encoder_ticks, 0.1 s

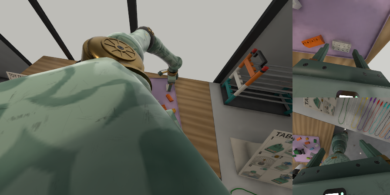R joints 128 34 -97 105 -98 116 -148, 391 -130 521, 0 0 -100, 0 -100 0, 110. L joints 64 64 -107 61 115 -54 -12, 393 554 49, 1 0 -100, 37 93 0, 75. Torso joints 419. Base. Head 73 55. Camera 62 69 686, 17 55 -82, 96 -29 0
3505,2433,942,3243,932,3371,362,110,2781,2772,836,2745,3354,1438,1913,75,419,0,0,2048,2880,2675

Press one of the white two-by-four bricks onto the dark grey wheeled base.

3505,2433,941,3243,932,3370,361,110,2778,2771,836,2743,3351,1443,1913,75,419,0,0,2048,2880,2675
